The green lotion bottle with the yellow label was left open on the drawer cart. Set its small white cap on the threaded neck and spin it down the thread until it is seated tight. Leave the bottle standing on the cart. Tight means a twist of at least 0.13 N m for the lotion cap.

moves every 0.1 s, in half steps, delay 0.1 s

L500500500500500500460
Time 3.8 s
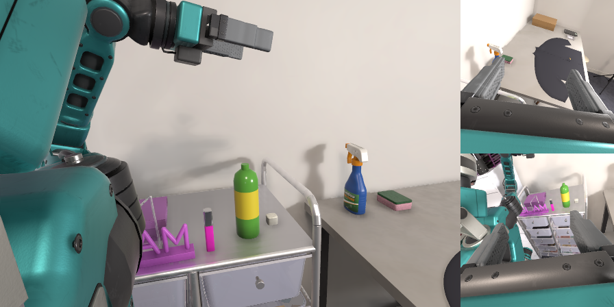C515 R541498257452521585588513546094e555553182 L511492370591522536537498407094e417534375

L502506508492500502460
L503514520478498507460
L506526536461496514460
L509534550447492519500
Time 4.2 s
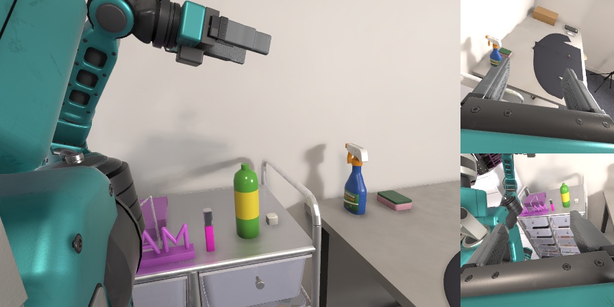C515 R541498257452521585588513546094e555553182 L511494373589530534538488408075e417533375

L509540558439488521500
L509540560439486523500
L509540558441484527500
L507538558441480529500
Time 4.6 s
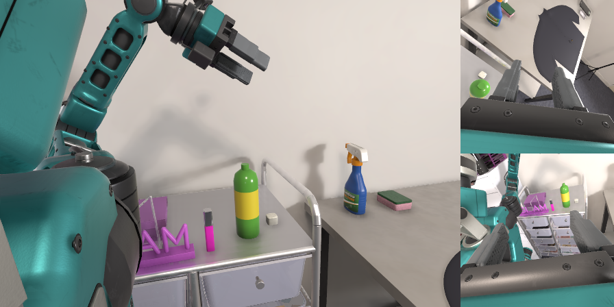C515 R541498257452521585588513546094e555553182 L513503386579557521551457425048e421528378

L507540556443476529500
L505542556446474531500
L505544554450474531500e547478517
L507548552454474533500e549478515
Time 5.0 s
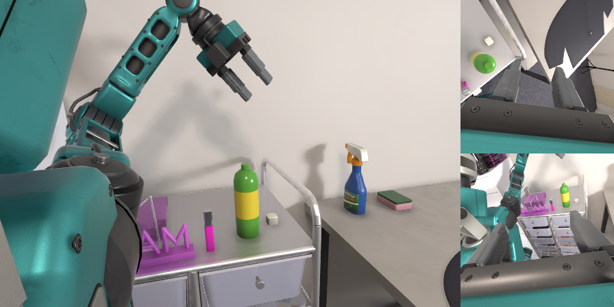C515 R541498257452521585588513546094e555553182 L515512398561579503573446458048e433524383

L504548546460474532500e551486515
L504552542464474530500e536484508
L504554538468476530500e524462499
L504562536472476532500e522446493
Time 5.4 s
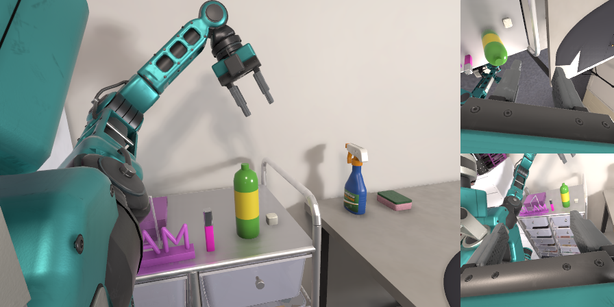C515 R541498257452521585588513546094e555553182 L516523408541590486590457490048e442520386

L506578536472476532500e532454496
L506592532474476531500e540482504
L505604526478480529500e543504510
L507610518483484523500e533522512
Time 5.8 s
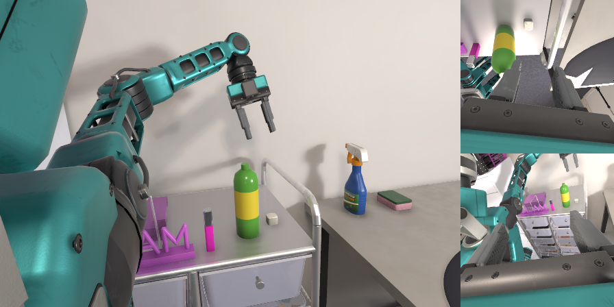C515 R541498257452521585588513546094e555553182 L517541415523593472597481514048e449511386

L505612510487486519500e523530511
L502604506491490515500
L502588504493492512500
L502564504494494508500
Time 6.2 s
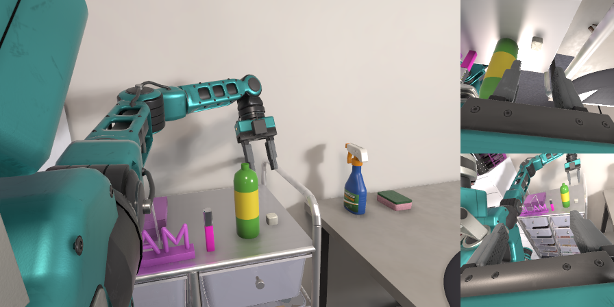C515 R541498257452521585588513546094e555553182 L518564417513592464597496524048e455517388

L502544504496496506500
L502524502
L502508500
hold
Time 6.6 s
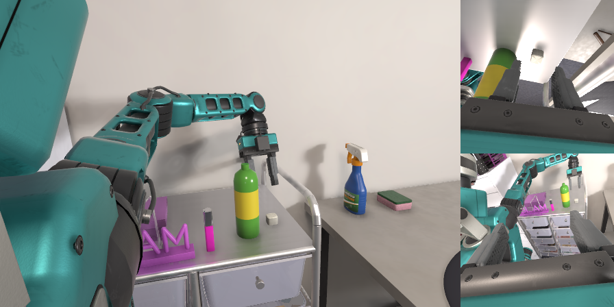C515 R541498257452521585588513546094e555553182 L518573418510592462596500526048e459519389

L500500500
hold
L501510490500502500500
L505526476500508500500
L508544468500510500500
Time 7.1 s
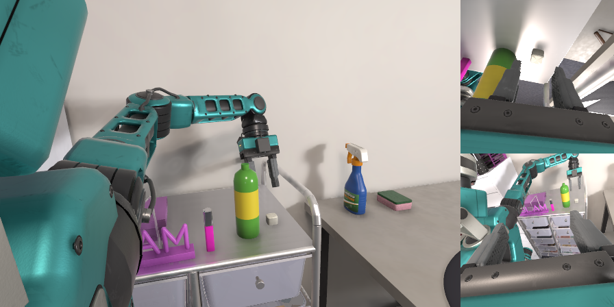C515 R541498257452521585588513546094e555553182 L519574416510592462597500525048e458519389

L508560464500508500500e486526503
L506560470
L505550478
L503534486
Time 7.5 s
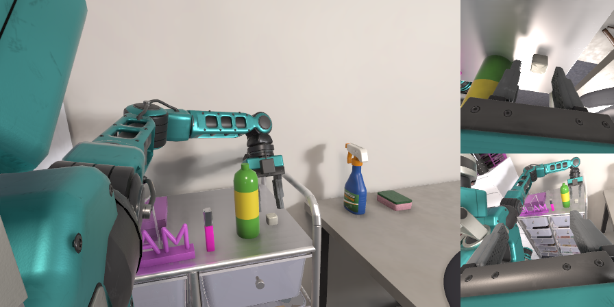C515 R541498257452521585588513546094e555553182 L520587409508592462598500520048e455525389

L501522490
L502510496
hold
L500500500
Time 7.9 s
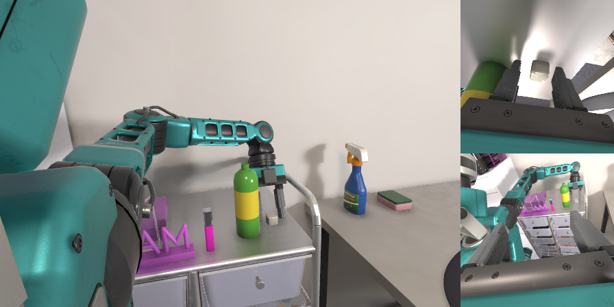C515 R541498257452521585588513546094e555553182 L520591407508592462598500520048e455528390

hold
hold
L500500500500500500460
L500500500500500500460
L500500500500500500460
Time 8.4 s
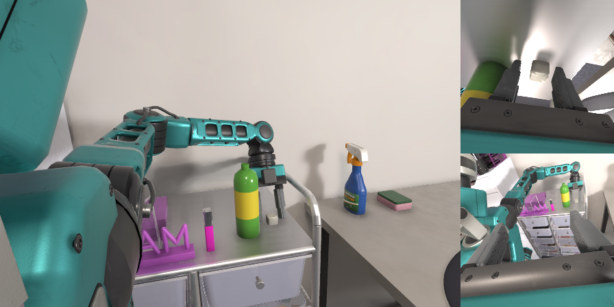C515 R541498257452521585588513546094e555553182 L520591407508592462598500520048e455528390

L500500500500500500460
L500500500500500500463
hold
hold
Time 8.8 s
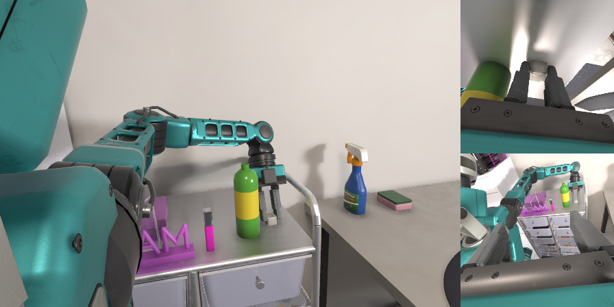C515 R541498257452521585588513546094e555553182 L520591407508592462598500520026e455528390

hold
L500476500502496502500e496488498
L500448500504488506500e496466496
L498422500507468512500e491438490
L496412502511446517500
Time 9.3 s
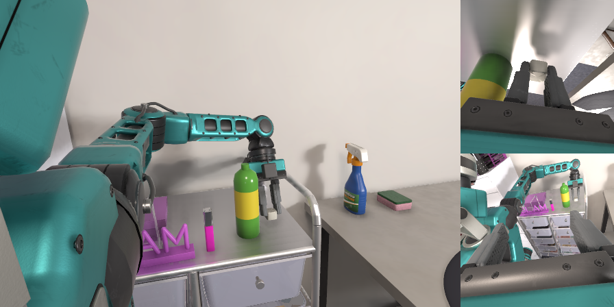C515 R541498257452521585588513546094e555553182 L521585407508593464597502525026e454525389

L496410502513434521500
L496416502513428521500
L498424502515424517500e494420468
L496428500515422515500e496418462
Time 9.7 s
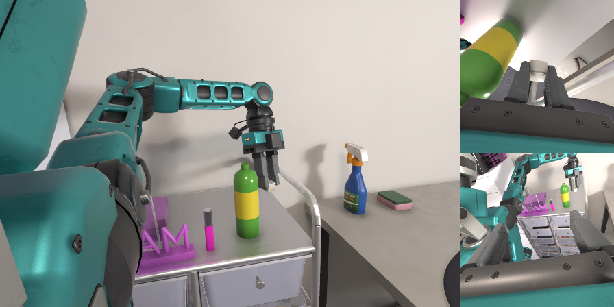C515 R541498257452521585588513546094e555553182 L520566408508597477574510567026e451508385

L494432498515422511500e496426458
L492438498517420509500e494432454
L490444497516418505500e491436452
L487452491516418501500e482454461
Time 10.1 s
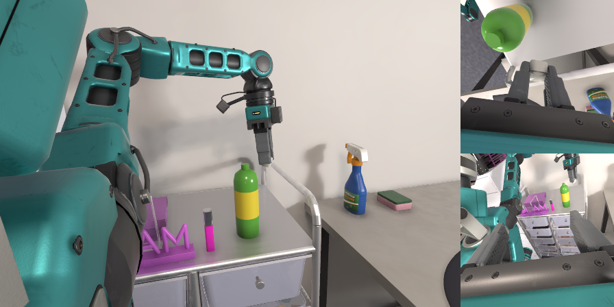C515 R541498257452521585588513546094e555553182 L518551408508600494522504597026e450491375

L483462487516418497500e468478472
L477472485516418495500e459496484
L475484481516418491500e452510493
L475492477515418487500e453512490
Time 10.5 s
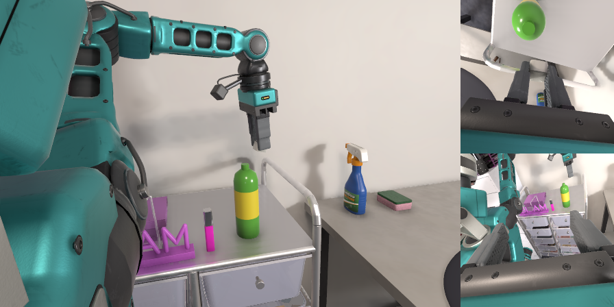C515 R541498257452521585588513546094e555553182 L515542405507599512461492592026e443484368

L473498477515418483500e454516492
L473500479517420481500e458516494
L477504481515430479500e466518498
L481506485511442481500e474518499
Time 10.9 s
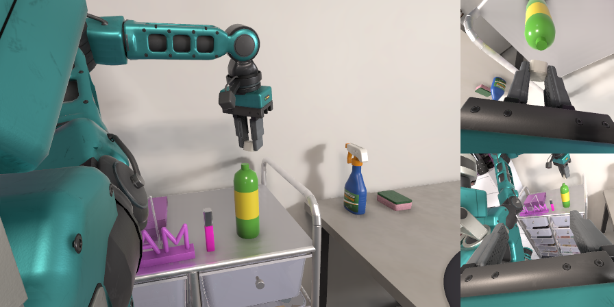C515 R541498257452521585588513546094e555553182 L509541400507595529414491550026e433487367

L487504489507458486500e482518503
L492504492505472490500e488510501
L496502496504486494500e494502498
hold
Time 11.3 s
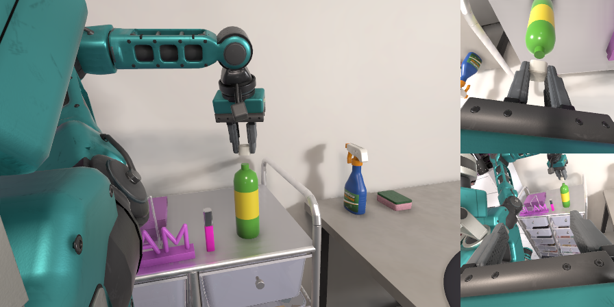C515 R541498257452521585588513546094e555553182 L506542398507592538402500519026e429491367

hold
hold
L500504500
L500508500
L500510498
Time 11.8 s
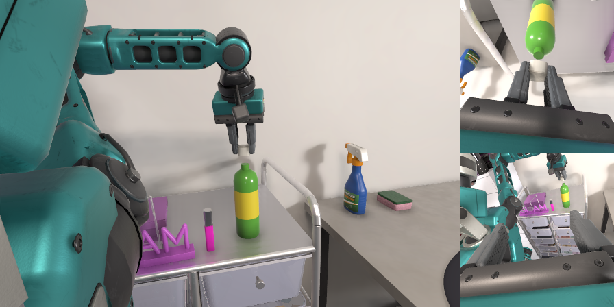C515 R541498257452521585588513546094e555553182 L505543397507592539401500517026e428491367

L500510498
L500510500
L502510500
L500510500
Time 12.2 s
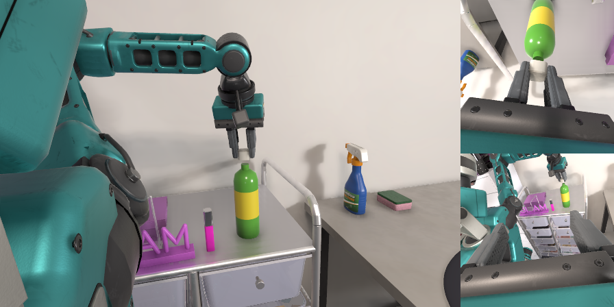C515 R541498257452521585588513546094e555553182 L505545397507592539401500517026e429491367

L500510500
L500510500
L500510500
L500510500
